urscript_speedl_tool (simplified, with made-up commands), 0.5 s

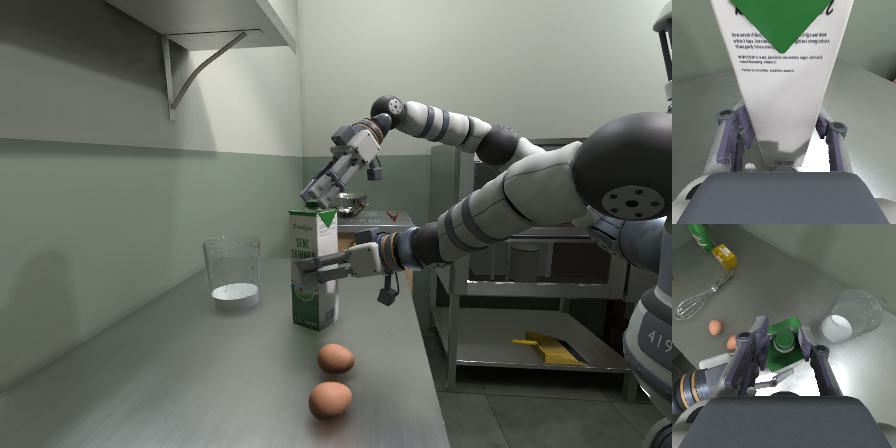R -39 55 649, -63 66 -40, -54 0 84, 38. L -34 193 640, -80 29 52, 55 0 84, 66. Camera 309, 0 17 98, 100 1 0

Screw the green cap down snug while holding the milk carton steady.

right: speedl(in_tool([-0.003, 0.007, -0.004, 0.50, 0.13, -0.40]), a=5)
right: rq_move(206)
left: speedl(in_tool([0.000, 0.000, 0.001, 0.00, 0.00, 0.00]), a=5)
left: rq_move(121)
